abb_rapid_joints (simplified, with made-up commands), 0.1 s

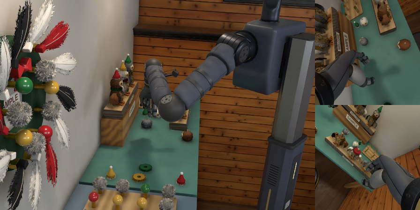R joints 64 74 -76 126 72 -49 10, 441 -218 208, 0 0 -100, 71 71 0, 14, tips 14 26 125, 15 68 125, 6 43 74, -10 41 66, -21 39 59. L joints 8 57 -16 124 59 -89 2, 376 308 137, -33 22 -92, -76 52 40, 51, tips 15 -14 124, 24 -80 125, 6 -80 125, -9 -40 66, -21 -39 60. Torso joints 785. Base. Camera -634 1417 775, 62 -69 -37, -73 -68 5
T_ROB_R: MoveAbsJ [64.4,73.6,-76.4,126.4,71.8,-48.5,9.9], v10, fine, tool0;
T_ROB_R: g_MoveTo 14.2;
T_ROB_R: Set_thumb [14.4,26.3,124.7];
T_ROB_R: Set_index [15.0,67.8,125.4];
T_ROB_R: Set_middle [6.3,43.1,73.8];
T_ROB_R: Set_ring [-9.9,40.5,65.6];
T_ROB_R: Set_little [-21.1,39.2,59.3];
T_ROB_L: MoveAbsJ [8.3,57.3,-15.5,123.6,59.1,-89.4,2.5], v10, fine, tool0;
T_ROB_L: g_MoveTo 51.4;
T_ROB_L: Set_thumb [15.1,-13.5,124.5];
T_ROB_L: Set_index [23.7,-79.8,125.3];
T_ROB_L: Set_middle [6.5,-80.0,125.3];
T_ROB_L: Set_ring [-9.5,-40.0,65.7];
T_ROB_L: Set_little [-21.4,-39.1,59.6];
Set_torso [785.2];
Set_base [0.0,0.0,0.0];

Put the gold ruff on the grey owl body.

T_ROB_R: MoveAbsJ [64.4,73.6,-76.4,126.3,71.7,-48.5,9.9], v10, fine, tool0;
T_ROB_R: g_MoveTo 14.4;
T_ROB_R: Set_thumb [14.5,27.0,124.7];
T_ROB_R: Set_index [14.8,68.2,125.3];
T_ROB_R: Set_middle [6.4,43.1,73.2];
T_ROB_R: Set_ring [-10.0,40.5,65.7];
T_ROB_R: Set_little [-21.1,39.2,58.8];
T_ROB_L: MoveAbsJ [-8.7,65.0,-2.6,123.9,64.5,-79.3,-6.1], v800, fine, tool0;
T_ROB_L: g_MoveTo 51.7;
T_ROB_L: Set_thumb [15.2,-13.7,124.5];
T_ROB_L: Set_index [23.7,-79.5,125.3];
T_ROB_L: Set_middle [6.4,-79.6,125.3];
T_ROB_L: Set_ring [-9.5,-40.5,65.2];
T_ROB_L: Set_little [-20.9,-39.1,59.5];
